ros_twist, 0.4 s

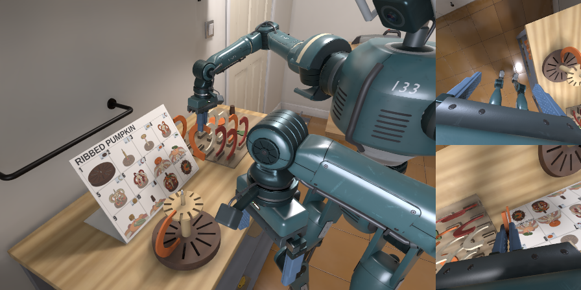R 299 -481 214, 10 3 -99, 91 40 10, 6. L 477 110 327, 0 0 -100, 0 -100 0, 110. Base. Camera 686 334 719, -41 -73 -54, -87 49 -1

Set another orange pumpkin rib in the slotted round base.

right_twist: {linear: {x: 0.052, y: 0.195, z: 0.009}, angular: {x: -0.20, y: 0.01, z: 1.56}}
right_gripper: {position: 0.000}
left_twist: {linear: {x: 0.000, y: 0.000, z: 0.000}, angular: {x: 0.00, y: 0.00, z: 0.00}}
left_gripper: {position: 0.110}
cmd_vel: {linear: {x: 0.000, y: 0.000}, angular: {z: 0.000}}
